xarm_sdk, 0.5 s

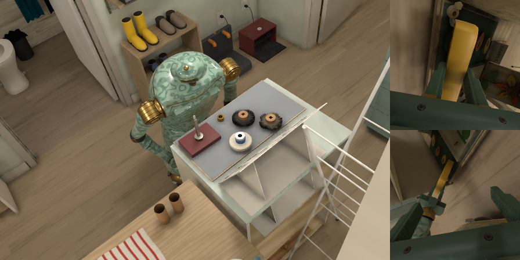R 272 -68 267, 47 64 -60, -25 -55 -79, 110. L 376 212 155, 67 7 -74, 73 8 68, 29. Base. Camera 1426 -504 2113, -61 24 -76, 52 84 -15
right.set_servo_cartesian([271.5, -67.6, 266.9, -127.1, -5.8, -31.9])
right.set_gripper_position(850)
left.set_servo_cartesian([376.1, 211.5, 155.0, 137.5, -0.1, 96.0])
left.set_gripper_position(223)
base.move(0.0, 0.0, 0.0)

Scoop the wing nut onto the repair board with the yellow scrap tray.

right.set_servo_cartesian([271.6, -67.5, 266.8, -127.1, -5.8, -32.0])
left.set_servo_cartesian([382.5, 225.1, 154.9, 138.0, 0.0, 96.1])
left.set_gripper_position(149)
base.move(0.0, -0.1, 0.0)
